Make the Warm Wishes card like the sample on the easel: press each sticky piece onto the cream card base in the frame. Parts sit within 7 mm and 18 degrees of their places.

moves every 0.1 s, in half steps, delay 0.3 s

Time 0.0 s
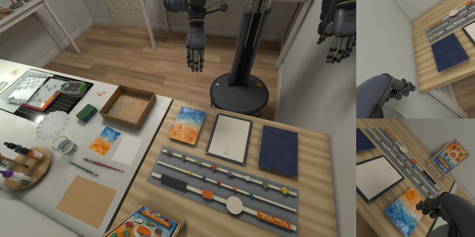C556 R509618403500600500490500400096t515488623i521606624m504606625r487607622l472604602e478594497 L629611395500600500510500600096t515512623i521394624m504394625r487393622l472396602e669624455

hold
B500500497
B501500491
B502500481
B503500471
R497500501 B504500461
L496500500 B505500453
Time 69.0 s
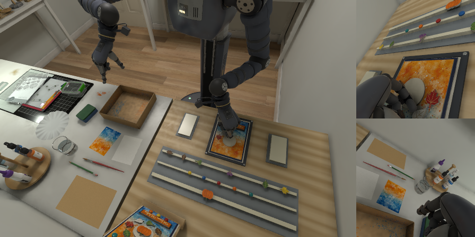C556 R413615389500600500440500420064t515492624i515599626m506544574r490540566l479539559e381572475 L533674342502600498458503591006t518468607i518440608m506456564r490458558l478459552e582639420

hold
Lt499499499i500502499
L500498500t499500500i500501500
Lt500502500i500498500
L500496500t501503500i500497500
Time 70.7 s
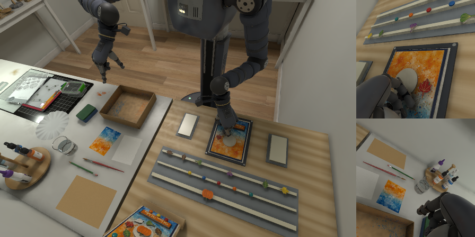C556 R413615389500600500440500420064t515492624i515599626m506544574r490540566l479539559e381572475 L531673348494599512459487590016t517475607i517432606m506457574r490459563l479461559e580640420

L499484502i499499503
L495478491500504500500
L487480480498512499500i500500499
L472486457496524499500
L456490433492536499500e497500426
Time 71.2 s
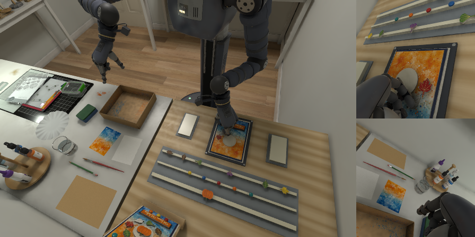C556 R413615389500600500440500420064t515492624i515599626m506544574r490540566l479539559e381572475 L530672348495599513459486590016t517475607i517431609m506457574r490460566l479461560e579640420

L445494418490544498500
L441498412490550498500
L440498409489552500500
L441500410488550502500
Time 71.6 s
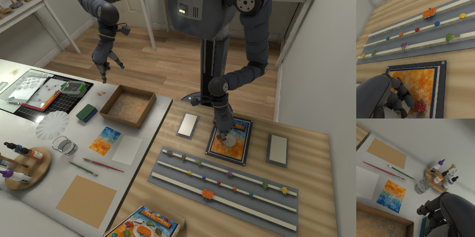C556 R413615389500600500440500420064t515492624i515599626m506544574r490540566l479539559e381572476 L526669341497599511471488595016t517475607i517431608m506457574r490460566l479461560e578640409

L444506415490546504500
L451512424491542505500
L467516448492530503500
L481520471495516502500
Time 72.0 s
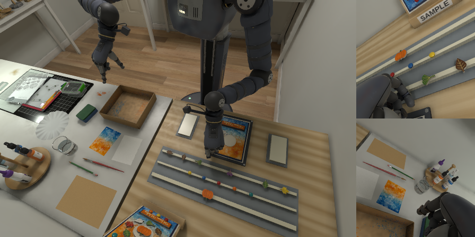C556 R413615389500600500440500420064t515492624i515599626m506544574r490540566l479539559e381572475 L511668319501600503512497599016t517475607i517431608m506457574r490460566l479461560e576638390

L491518490
L498514499
hold
L500504500
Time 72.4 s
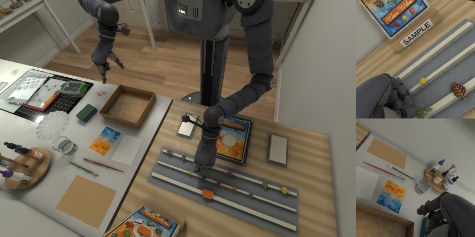C556 R413615389500600500440500420064t515492624i515599626m506544574r490540566l479539559e381572475 L504672306500600498535502594016t517475607i517431608m506457574r490460566l479461560e574635381

hold
hold
L502498501t501496500i501505500
Lt501495500
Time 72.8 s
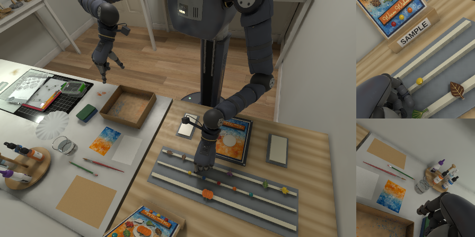C556 R413615389500600500440500420064t515492624i515599626m506544574r490540566l479539559e381572475 L503673306499600498535502594016t517475607i517431608m506457574r490460566l479461560e574635382

Li501505500
Li501505500
Lt499503499i500501499
L500500500t499500499i500502499m500500499r500500499l500500499
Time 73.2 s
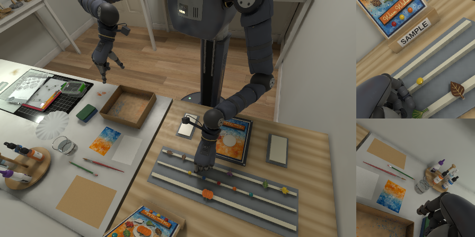C556 R413615389500600500440500420064t515492624i515599626m506544574r490540566l479539559e381572475 L503673306499600498535502594011t518472607i518435608m506457574r490460566l479461560e574635382

Lt500499499i500503498m500500497r500500497l500500497
Lt500497499i500504499l501500497
L499492502500502500500t500497499m500500497r500500497
L501484503i501505499m500500497r499500497l501499498
L504480501500506500500t500497499i501505498m500500497l500500498
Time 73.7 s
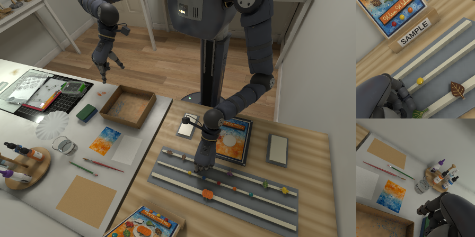C556 R413615389500600500440500420064t515492624i515599626m506544574r490540566l479539559e381572475 L503673306499600498535502594009t517471606i518437607m506457572r491460564l479461558e574635382

L507482505500516500500m500500497r500500497l500500498
L514486512500534500500m500500497r500499497l500500498
L522488520499554502500e578456477
L526492526499566502500
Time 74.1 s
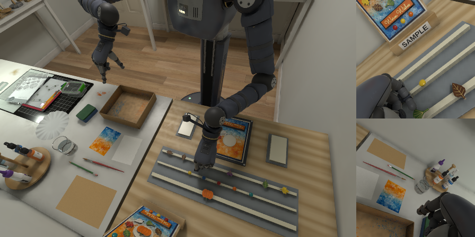C556 R413615389500600500440500420064t515492624i515599626m506544574r490540566l479539559e381572475 L504670307499600498539502592008t517471607i518437608m506457568r490460561l479460555e575635381

L527496528499572502500m500499498r500499499l500499499
L527498528501574503500
L530498527501574503500
L530500527501574503500e535446471
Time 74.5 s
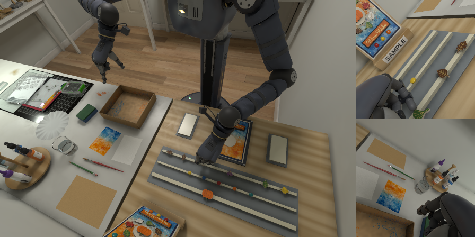C556 R413615389500600500440500420064t515492624i515599626m506544574r490540566l479539559e381572476 L509668311498600498573503568008t517470607i518437608m506457566r490459558l479460553e590626376

L529500529501576503500e515466478
L529498529501576503500e504480480
L527498528501574503500
L527500530502574501500
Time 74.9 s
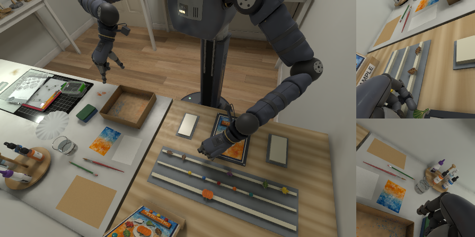C556 R413615389500600500440500420064t515492624i515599626m506544574r490540566l479539559e381572476 L515668318496600499598504519009t517470607i518437608m506456564r490458558l478459553e602612369

L529500531502576501500
L529500531502576501500
L529500531502574501500
L529500531502574501500
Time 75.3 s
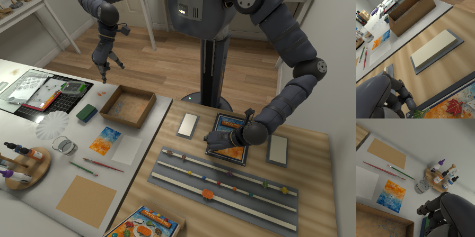C556 R413615389500600500440500420064t515492624i515599626m506544574r490540566l479539559e381572475 L521668324495600502593505463009t517470607i518437608m506456564r490458558l478459553e602609365

L529500531502576501500
L529500531503576499500
L530500532503574499500
L530500532503574499500e483490483
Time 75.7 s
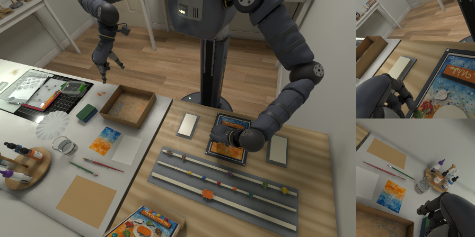C556 R413615389500600500440500420064t515492624i515599626m506544574r490540566l479539559e381572475 L527668330496600504564506423009t517470607i518437608m506456564r490458558l478459553e597608360

L529502531501574498500e490472472
L527508528501568498500e492468471
L525514523503560499500e494476478
L517518517502542501500e492490488
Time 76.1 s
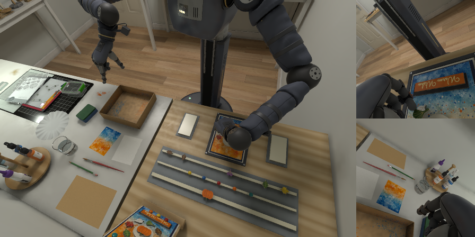C556 R413615389500600500440500420064t515492624i515599626m506544574r490540566l479539559e381572475 L533668337499600507512507401009t517470607i518437608m506456564r490458558l478459553e593607356

L511522511500522500500e493502497
L504520506501508498500
L502516501
L500508500500500500500
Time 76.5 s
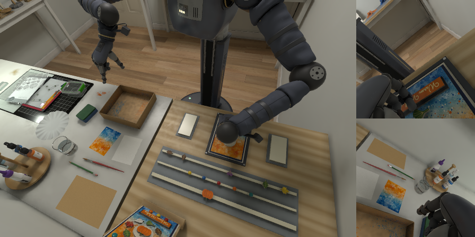C556 R413615389500600500440500420064t515492624i515599626m506544574r490540566l479539559e381572475 L539671343502600508467508406009t517470607i518437608m506456564r490458558l478459553e591602352

hold
hold
L500500500i501504498
L500498500t500499499i500501499
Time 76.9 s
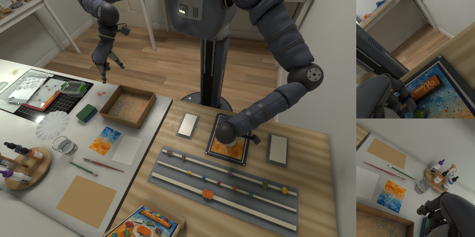C556 R413615389500600500440500420064t515492624i515599626m506544574r490540566l479539559e381572475 L539674343503600508465508407009t518470607i518437608m506456564r490458558l478459553e590603352

Lt500501500i500499500
L498496499t500503500i500498500
L500494496495500502500t500505501i500496500
L500492489490500504500t499503500i499495500m500501504r500500502l500500502
L501494477475500509500i499497500m500500506
L500498468465500512500t500500499m500501507r500503504l501503503
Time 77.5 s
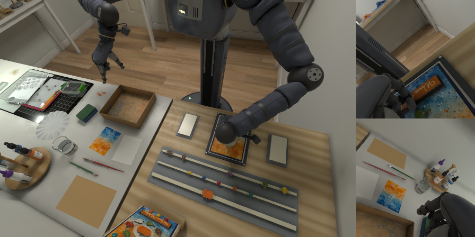C556 R413615389500600500440500420064t515492624i515599626m506544574r490540566l479539559e381572475 L539673343503600508465508407010t517471607i518436608m506456564r490458558l478459553e590603352

L500506478477500510500m500500506r500503504l501502503
L500514494l501501503
L501512498r500500502l500500502
Lm500500501r500500502l500500502
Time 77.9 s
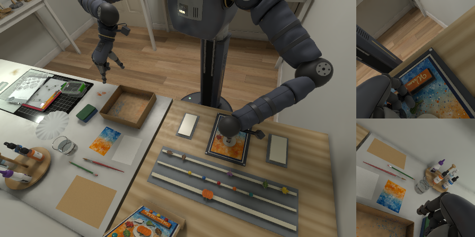C556 R413615389500600500440500420064t515492624i515599626m506544574r490540566l479539559e381572475 L539672337496599488465488407015t517474606i517432608m506457571r490460561l479461555e595600352

Lr500499501
Lr500499501
L501506498r500499501
L501494498
L499482497i500499502
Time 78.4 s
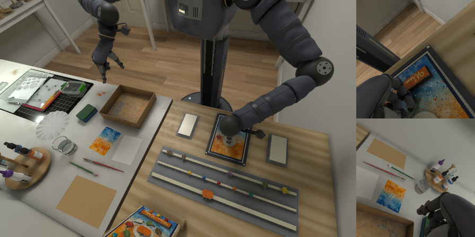C556 R413615389500600500440500420064t515492624i515599626m506544574r490540566l479539559e381572475 L539673337495599488465487407015t517474606i517433607m506457574r490461565l479461559e596599353

L493478495500494500500l500500501
L483480493502486501500i500500499
L461484484505468504500
L441488474506452507500
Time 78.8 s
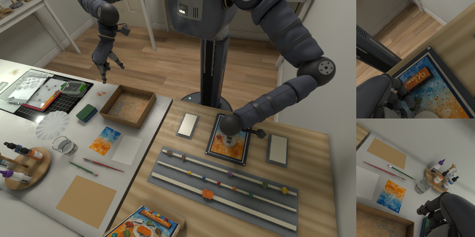C556 R413615389500600500440500420064t515492624i515599626m506544574r490540566l479539559e381572475 L539671336495599487466486407015t517474606i517432608m506457574r490460565l479461559e596599353

L429494467507442509500
L422498464506436511500
L420500464504432512500
L421500466503432514500
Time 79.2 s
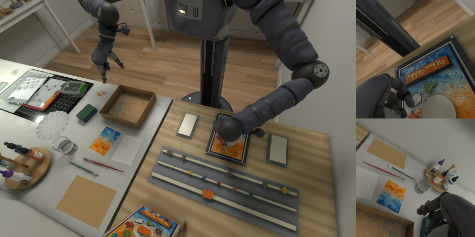C556 R413615389500600500440500420064t515492624i515599626m506544574r490540566l479539559e381572475 L529668332495599490493489401015t517474606i517432607m506457574r490460566l479461560e592601351

L421500466501434513500
L421500466499434514500
L421500466497432514500
L423502467495434513500
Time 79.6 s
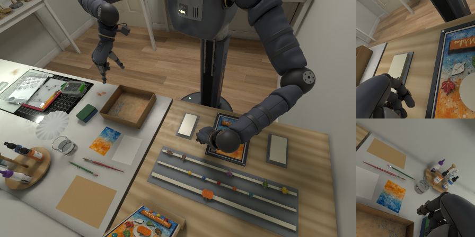C556 R413615389500600500440500420064t515492624i515599626m506544574r490540566l479539559e381572475 L511668324491599490544495410015t517474606i517432607m506457574r490460566l479461560e585606351

L428508471493438512500e487518510
L435512474493446512500
L455516482494462509500
L476518490496478505500
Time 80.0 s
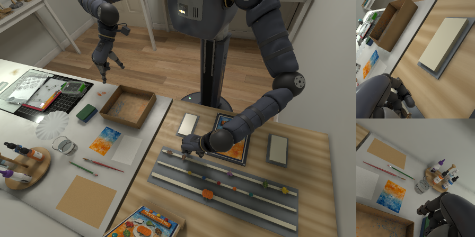C556 R413615389500600500440500420064t515492624i515599626m506544574r490540566l479539559e381572475 L494668317489598483582499443015t517474606i517432607m506457574r490460566l479461560e581611353

L491518496
L498516499
hold
hold
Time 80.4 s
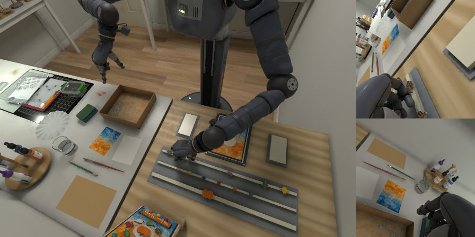C556 R413615389500600500440500420064t515492624i515599626m506544574r490540566l479539559e381572475 L485671313489597478594503465015t517474606i517432607m506457574r490460566l479461560e578615355

hold
Lt500492500i501508500
Lt500495500i500501500
Lt500497499i500503499m500500498r500500499l500499498
Lt500497500i500505500m500500501r500500501l500499500
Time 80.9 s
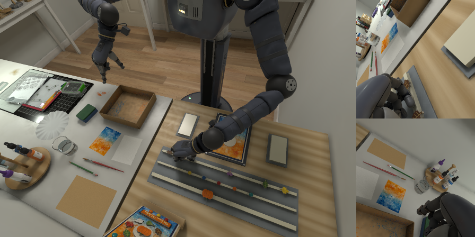C556 R413615389500600500440500420064t515492624i515599626m506544574r490540566l479539559e381572475 L485673313489597477593503465015t517474606i517432607m506457574r490460566l479461560e577616355

Lt500504500i500504500m500500501
Li500504501
Lt500501500i500501500
Lt500496499i500502499m500500499r500500498l501500499
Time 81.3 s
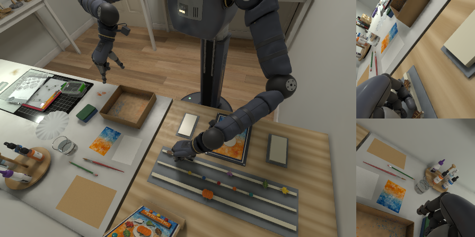C556 R413615389500600500440500420064t515492624i515599626m506544574r490540566l479539559e381572475 L485673313489597477593503465006t517469606i518438607m506457573r490460566l478461559e577616355

Lt501495499i501503498m500500497r500500497l501500497
Lt501496499
Li501503499m500500497r500500497
Lt500496499m500500497r500500497l500500498
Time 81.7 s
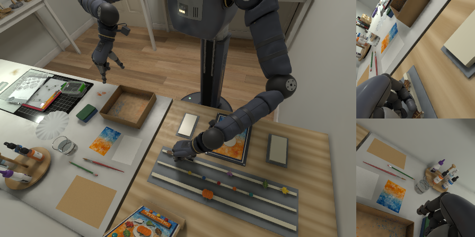C556 R413615389500600500440500420064t515492624i515599626m506544574r490540566l479539559e381572475 L485673313489597477593503464007t517470606i518440608m506457574r490460566l479460559e577616355

L500498500t500497499i500504499m500500497l500500498
L500490500i500504498m500500497r500500497l500500498
L504484501500496500500m500500497l500499498
L508480501500490500500
